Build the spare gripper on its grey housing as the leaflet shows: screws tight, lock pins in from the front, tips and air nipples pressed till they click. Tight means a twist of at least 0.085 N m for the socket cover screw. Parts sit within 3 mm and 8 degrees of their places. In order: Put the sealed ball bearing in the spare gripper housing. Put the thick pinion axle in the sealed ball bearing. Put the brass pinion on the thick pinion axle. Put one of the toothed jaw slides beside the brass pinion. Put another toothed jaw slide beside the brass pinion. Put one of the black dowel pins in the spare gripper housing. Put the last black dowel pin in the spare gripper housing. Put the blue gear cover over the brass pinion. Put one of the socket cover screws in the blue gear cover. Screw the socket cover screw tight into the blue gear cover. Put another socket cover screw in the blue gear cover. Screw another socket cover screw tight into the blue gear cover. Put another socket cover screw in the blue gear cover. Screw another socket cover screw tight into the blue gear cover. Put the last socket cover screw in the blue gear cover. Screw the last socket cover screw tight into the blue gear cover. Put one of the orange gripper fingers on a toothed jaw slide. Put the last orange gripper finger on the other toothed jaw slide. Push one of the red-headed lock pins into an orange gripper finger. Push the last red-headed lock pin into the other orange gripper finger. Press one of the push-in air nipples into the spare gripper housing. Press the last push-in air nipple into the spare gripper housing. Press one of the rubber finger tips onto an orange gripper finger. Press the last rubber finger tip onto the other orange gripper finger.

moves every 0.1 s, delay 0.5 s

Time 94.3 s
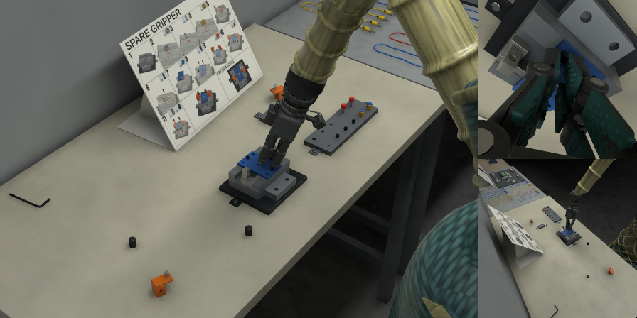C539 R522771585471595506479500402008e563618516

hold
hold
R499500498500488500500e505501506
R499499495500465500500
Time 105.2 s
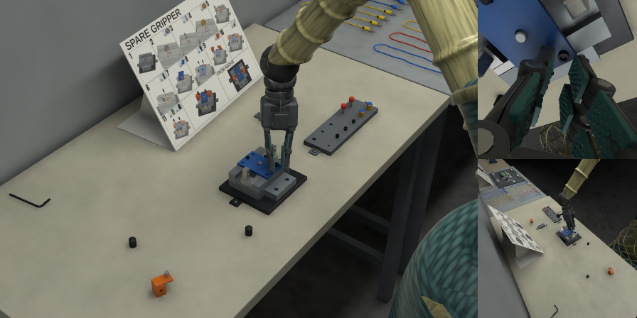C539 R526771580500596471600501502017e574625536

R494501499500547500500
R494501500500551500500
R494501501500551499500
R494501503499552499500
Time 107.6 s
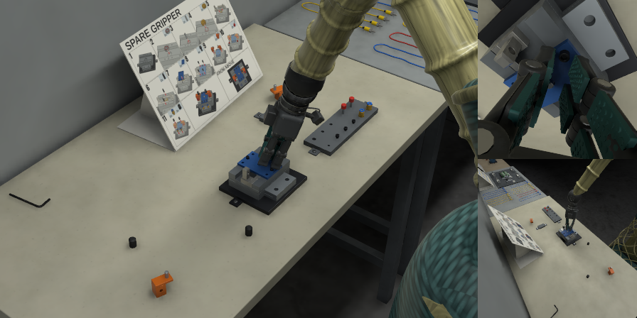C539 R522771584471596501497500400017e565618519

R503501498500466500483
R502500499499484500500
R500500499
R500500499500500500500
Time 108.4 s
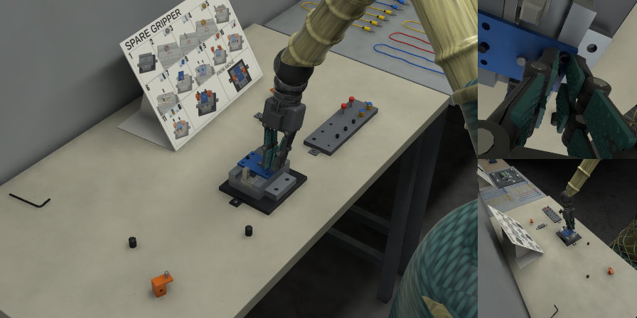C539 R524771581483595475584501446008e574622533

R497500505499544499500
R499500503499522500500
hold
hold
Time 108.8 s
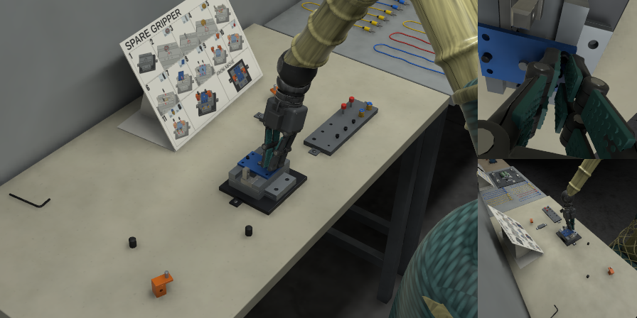C539 R523771582477595480568501426008e573621531

R499500500501501500510
R499500500501500500509
R499500500500500500500
hold
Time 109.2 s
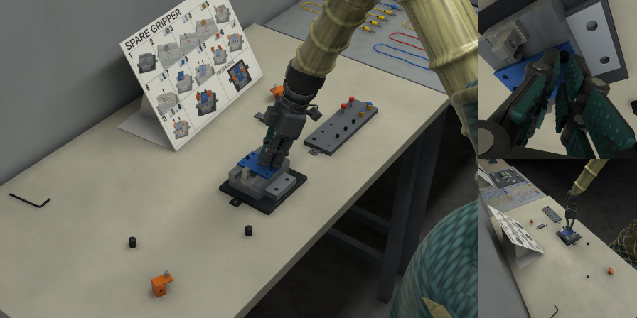C539 R522771583470595495515499401009e568618523

hold
hold
R499496499
R499490499
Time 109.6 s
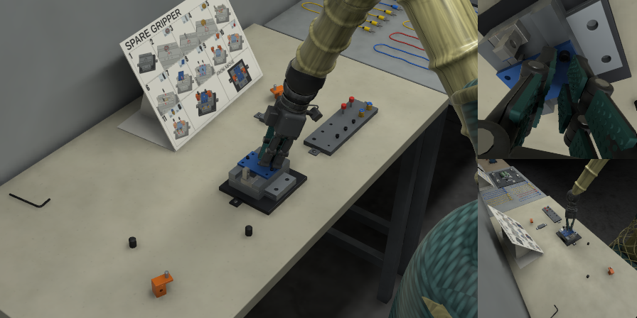C539 R522771584470595496513500401018e568618522

R500481500
R503476503501497499508
R517483516505487495500
R531495530509475491500
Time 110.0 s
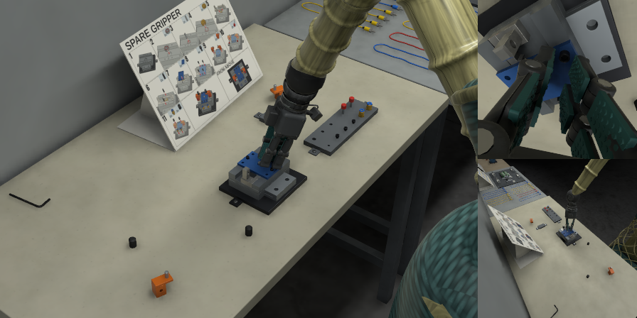C539 R522771584470595496513500401017e568618522

R539506539511469488500
R542512543512466487500
R543514543512465487500
R543513543512465487500
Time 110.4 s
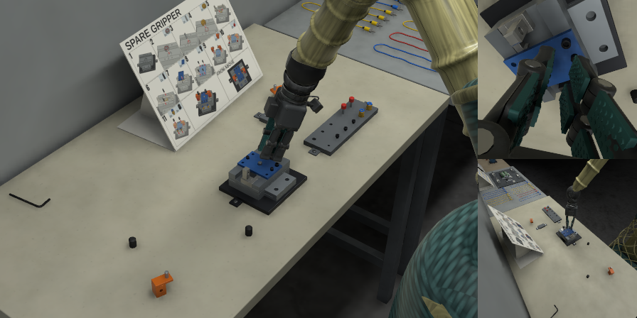C539 R522765584470595496513500401018e568615517

R544514543513466487500
R542513542513466487500
R538513537512469488500
R531512531510475491500
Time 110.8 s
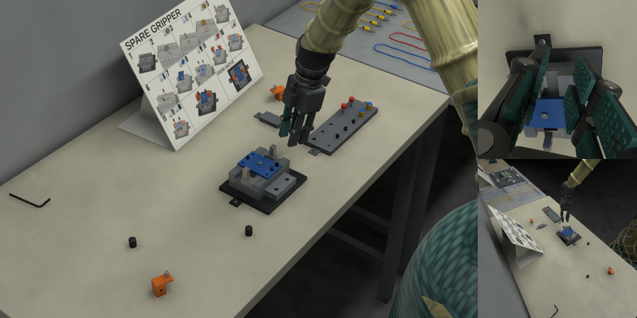C539 R536764597484599501550509414026e569617522

R521512521507483494500
R511513511504491496500
R504510504502496498500
R500505500
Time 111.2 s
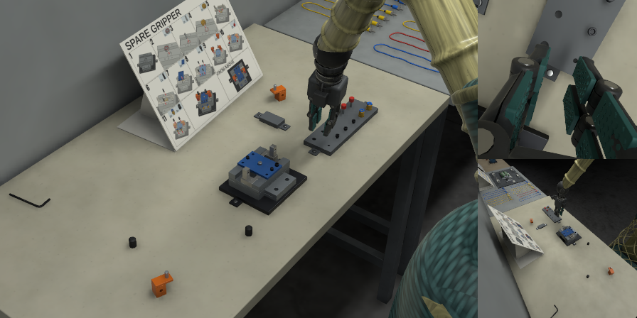C539 R557771619500598517591507459026e573622533

R500502499
hold
hold
hold
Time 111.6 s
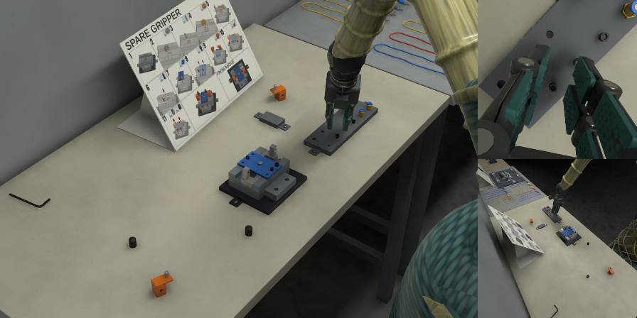C539 R567776629503596528599501485026e576626540

R500503499
R500507499
R500509500
R500508500
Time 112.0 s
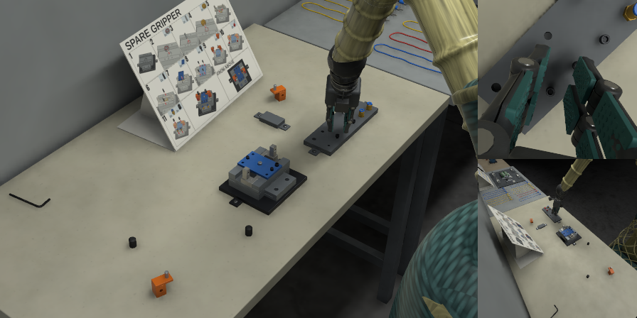C539 R567778629503596529599501486026e576627541

hold
hold
R500499500500500500474
hold
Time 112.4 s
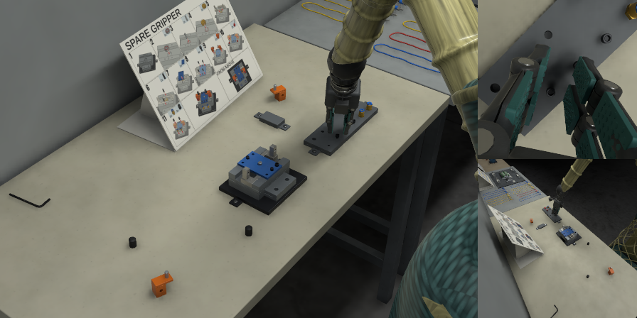C539 R567779629503596528599501486026e576628541

hold
hold
hold
hold
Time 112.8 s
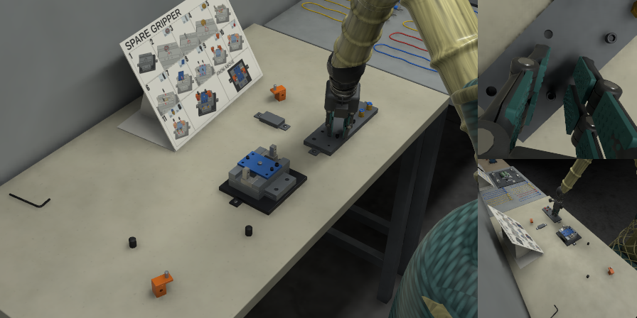C539 R567782629503596529599501486026e575630542

hold
hold
hold
R500499499501500500518
hold
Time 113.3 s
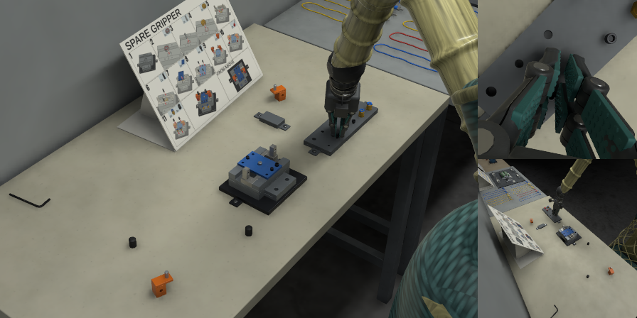C539 R567782629503596528599501486008e575630543

hold
R499500500
hold
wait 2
R500495499
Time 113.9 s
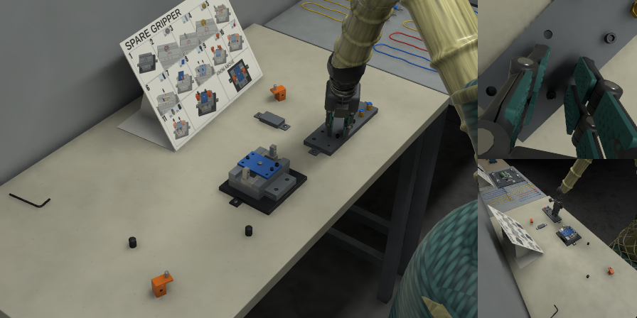C539 R567781629503596529599501486026e575629542

R500491499
R500487499
R500486500
R500493500
R500501500
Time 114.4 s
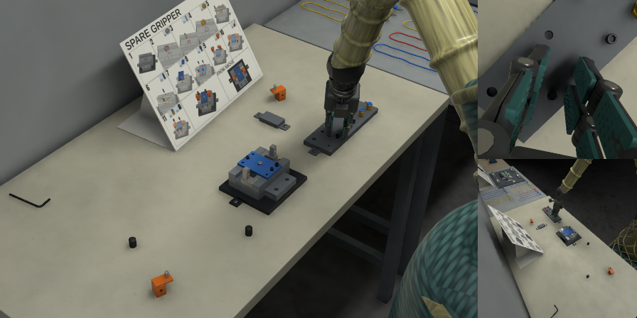C539 R567782629503596529599501486026e575630542

R500505500
R500504500
R500501499
hold
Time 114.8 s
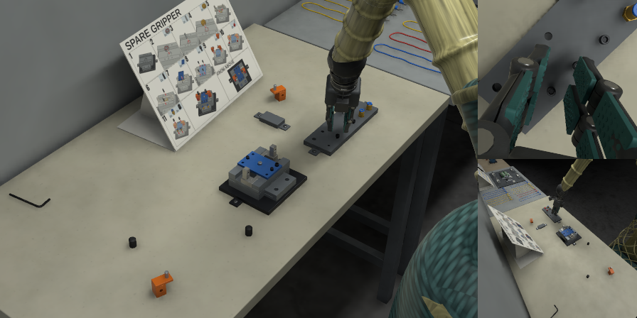C539 R567777629503596529599501486026e576627540

hold
hold
R500504500
R500507499
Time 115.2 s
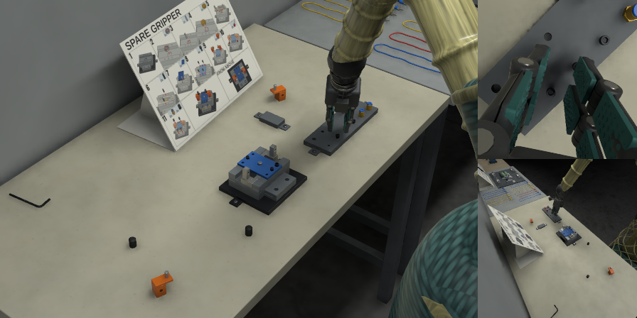C539 R567778630503596529599501486026e576627540

R500508499
R499507500
R499504500
hold
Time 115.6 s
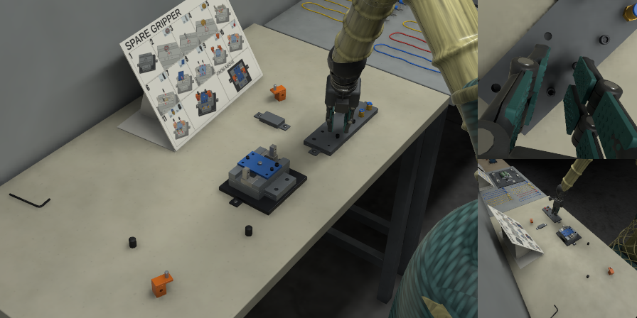C539 R567778629503596529599501486026e576627540

hold
R500499499500500500474
hold
hold
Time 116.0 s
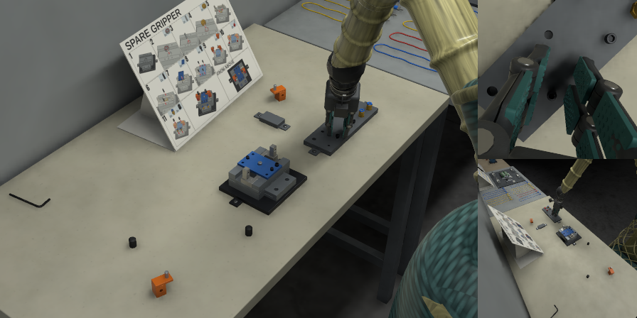C539 R567782629503596529599501486026e575629542

hold
hold
hold
hold
hold
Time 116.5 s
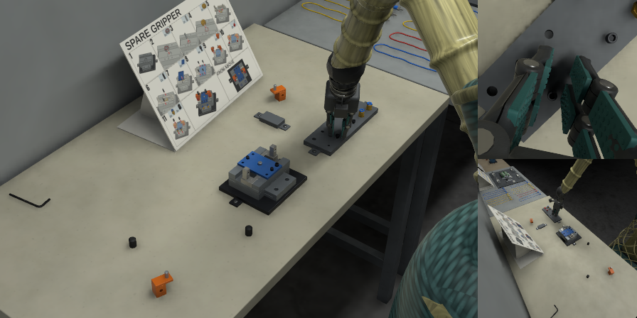C539 R567782629503596529599501486010e575630542

R500495500
R500489500
R500482499
R497476497500498500500
R483475489500488500500
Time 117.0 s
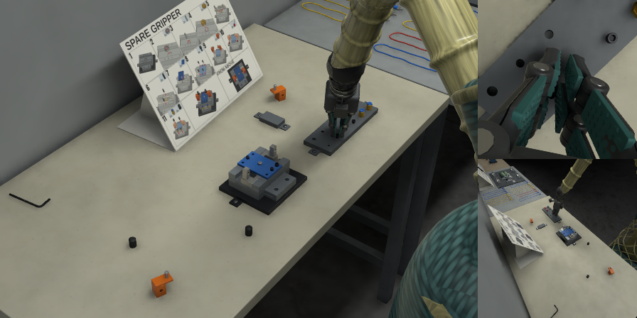C539 R567782629503596529599501486008e575630542

R468477480499477499500
R459481473500470499500
R453484470500466500500
R451486469499464501500
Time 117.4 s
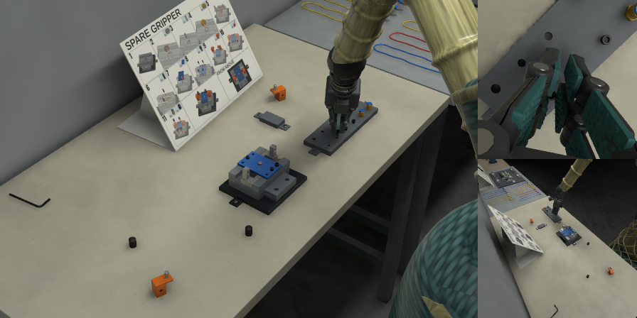C539 R567777629503596529599501486008e576627540

R450486469499464501500
R450487469499464501500
R450487468499463501500
R451486468499464501500
